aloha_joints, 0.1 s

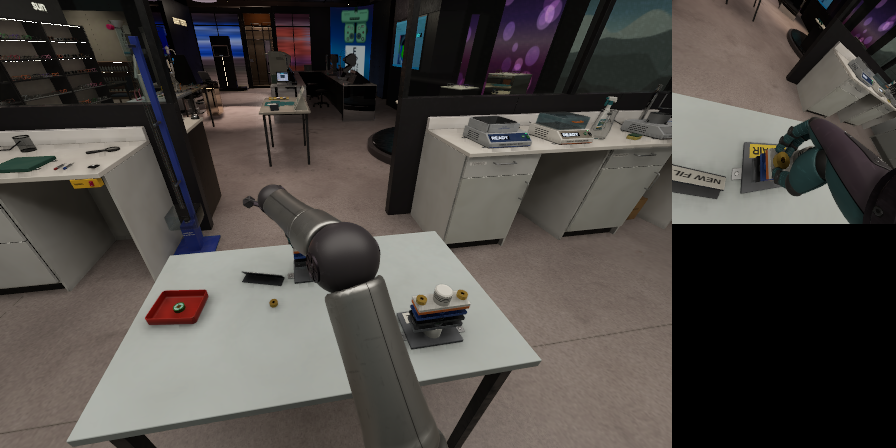R joints -11 44 3 57 -35 57 62, 737 75 154, 0 0 -100, 82 -58 0, 22, tips 14 29 124, 24 65 125, 5 66 125, -10 40 60, -22 39 54. Torso joints 586. Base. Camera 29 132 672, 81 -22 -54, -26 -97 0
[-0.189, 0.772, 0.055, 0.998, -0.607, 0.990, 1.076, 0.23, 0.014, 0.029, 0.124, 0.024, 0.065, 0.125, 0.005, 0.066, 0.125, -0.010, 0.040, 0.060, -0.022, 0.039, 0.054, 0.586, 0.000, 0.000, 0.000]

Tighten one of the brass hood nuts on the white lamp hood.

[0.061, 0.718, 0.328, 1.123, -0.507, 0.734, 0.477, 0.28, 0.014, 0.026, 0.124, 0.024, 0.069, 0.125, 0.005, 0.069, 0.125, -0.010, 0.040, 0.060, -0.021, 0.039, 0.054, 0.585, 0.000, 0.000, 0.000]
